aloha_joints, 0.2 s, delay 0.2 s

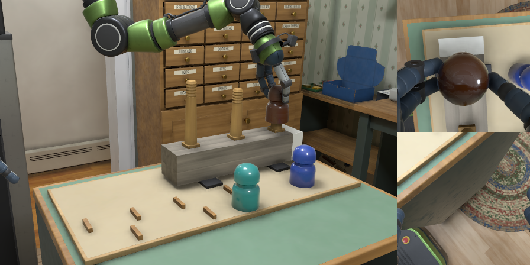R joints -11 4 91 48 -98 39, 515 -7 83, 39 43 -81, 80 -60 7, 126, tips 0 -75 146, 12 74 147, -12 74 147. L joints 48 21 90 24 -75 117, 493 662 188, 3 33 -94, 99 -15 -2, 44, tips 0 32 145, 12 -30 147, -12 -30 147. Torso joints 770. Base. Camera 1310 -26 433, -83 47 -32, 49 87 2
[0.846, 0.365, 1.568, 0.413, -1.305, 2.041, 0.35, 0.000, 0.032, 0.145, 0.012, -0.030, 0.147, -0.012, -0.030, 0.147, -0.185, 0.071, 1.582, 0.840, -1.702, 0.673, 1.00, 0.000, -0.075, 0.146, 0.012, 0.074, 0.147, -0.012, 0.074, 0.147, 0.770, 0.000, 0.000, 0.000]

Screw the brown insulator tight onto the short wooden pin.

[0.991, 0.559, 1.255, 0.796, -1.904, 1.065, 0.23, 0.000, 0.026, 0.144, 0.012, -0.026, 0.146, -0.012, -0.026, 0.146, -0.186, 0.073, 1.579, 0.840, -1.702, 0.674, 1.00, 0.000, -0.075, 0.146, 0.012, 0.074, 0.147, -0.012, 0.074, 0.147, 0.770, 0.000, 0.000, 0.000]
